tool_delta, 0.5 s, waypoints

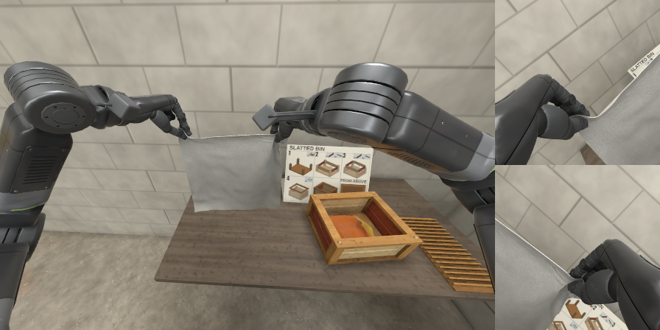R 74 179 369, -9 88 47, -18 -48 86, 0, tips 16 42 124, 24 51 126, 3 45 124, -10 43 56, -22 42 51. L -163 179 392, 27 88 40, -34 48 -81, 0, tips 16 -39 125, 25 -49 125, 6 -47 126, -11 -43 56, -22 -42 51. Base. Head 3 35. Camera 673, 0 58 81, 100 0 0

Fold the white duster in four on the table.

R500482534t501520491i496488495m502493495r500500500l500500500 L497517534t501476490i496512495m499510494r500500500l500500500 B500500500 E501500
